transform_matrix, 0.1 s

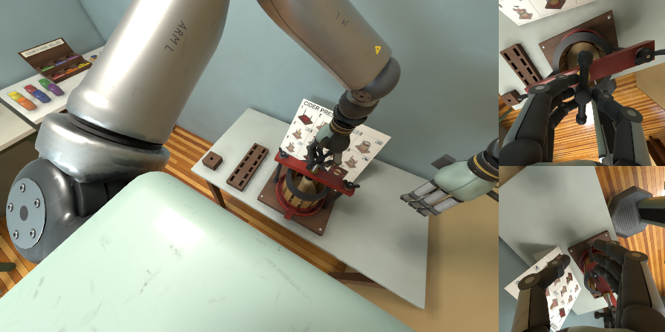R 501 -271 370, -1 1 -100, -93 38 1, 36, tips 0 -27 145, 23 26 147, 0 26 146, -23 26 146. L 518 -1 328, 1 1 -100, -43 -90 -1, 25, tips 0 23 144, 23 -12 147, 0 -19 145, -23 -11 146. Base. Camera 115 34 800, 45 28 -85, 52 -85 0
right matrix: -0.377 -0.926 -0.006 0.501 -0.926 0.377 0.007 -0.271 -0.004 0.008 -1.000 0.370; gripper: 0.036; thumb: 0.000 -0.027 0.145; index: 0.023 0.026 0.147; middle: 0.000 0.026 0.146; ring: -0.023 0.026 0.146
left matrix: 0.903 -0.429 0.008 0.518 -0.429 -0.903 0.012 -0.001 0.002 -0.015 -1.000 0.328; gripper: 0.025; thumb: 0.000 0.023 0.144; index: 0.023 -0.012 0.147; middle: 0.000 -0.019 0.145; ring: -0.023 -0.011 0.146
base: 0.000 0.000 0.000

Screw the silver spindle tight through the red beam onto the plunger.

right matrix: -0.377 -0.926 -0.005 0.501 -0.926 0.377 0.005 -0.270 -0.003 0.007 -1.000 0.370; gripper: 0.035; thumb: 0.000 -0.028 0.145; ring: -0.023 0.027 0.146
left matrix: 0.903 -0.428 0.026 0.518 -0.429 -0.903 0.034 0.000 0.009 -0.042 -0.999 0.328; gripper: 0.043; thumb: 0.000 0.035 0.145; index: 0.023 -0.026 0.146; middle: 0.000 -0.030 0.146; ring: -0.023 -0.025 0.146
